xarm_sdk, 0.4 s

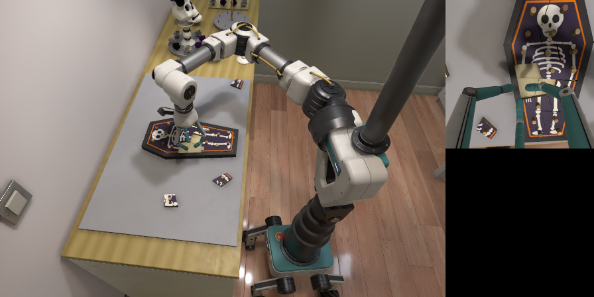R 485 -253 79, 1 -3 -100, -68 -73 2, 26, tips 0 -19 200, 17 10 199, -17 10 200. Base. Camera 404 399 920, -4 -59 -80, -100 7 -1
arm.set_servo_cartesian([485.3, -253.0, 78.7, 179.1, -1.5, -42.7])
arm.set_gripper_position(124)
arm.move_thumb(0.0, -19.0, 199.7)
arm.move_index(16.6, 9.7, 199.5)
arm.move_middle(-16.6, 9.7, 199.9)
base.move(0.0, 0.0, 0.0)

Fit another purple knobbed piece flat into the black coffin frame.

arm.set_servo_cartesian([505.8, -200.5, 79.6, 179.6, -1.1, -39.6])
arm.set_gripper_position(126)
arm.move_thumb(0.0, -18.9, 199.7)
arm.move_index(16.4, 9.7, 199.4)
arm.move_middle(-16.4, 9.4, 199.8)
